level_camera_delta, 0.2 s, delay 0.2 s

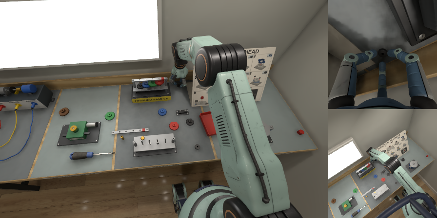R 97 665 614, 7 99 8, -49 -3 87, 30, tips 0 -23 146, 20 11 147, -20 11 146. Base. Head -6 58. Camera 700, 0 85 53, 100 0 0

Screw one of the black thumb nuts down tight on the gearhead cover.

R500519500500500500501t500500500i500500500m500500500 B500500500
